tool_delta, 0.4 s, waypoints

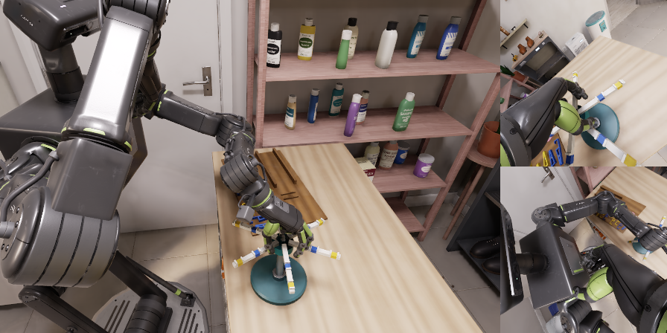R -247 231 540, -82 57 12, 51 60 62, 49, tips 15 15 124, 21 79 125, 4 79 125, -12 80 122, -27 82 110. L 89 590 484, 0 100 -10, -100 1 5, 46, tips 17 -20 124, 23 -77 125, 7 -86 124, -10 -40 65, -22 -39 57. Base. Camera 759, 1 59 81, 100 -2 0

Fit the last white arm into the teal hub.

R501500500500500500501t500500500i500500500m500500500r500500500l500500500 L499499488500500500504t497505501i500499500m499503502r500500501l500500503 B500500500
